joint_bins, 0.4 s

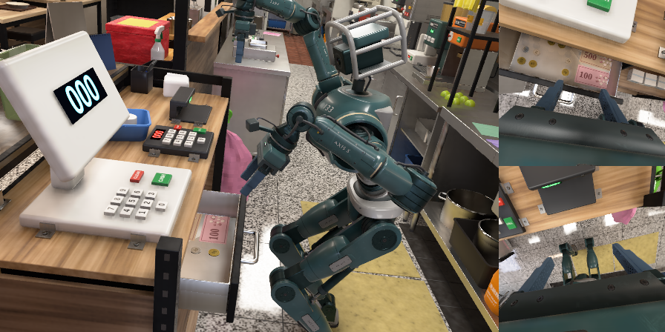R joints 152 16 -127 68 -32 103 -141, 430 -121 1160, 0 0 -100, 0 -100 0, 110. L joints 82 106 -54 117 97 -84 16, 358 483 983, 50 2 -87, 4 -100 1, 68. Torso joints 244. Camera 372 1414 1466, -2 -90 -43, -99 -4 12

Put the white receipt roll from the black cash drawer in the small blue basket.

128 128 128 128 128 128 128 255 127 171 81 125 136 170 76 157 128
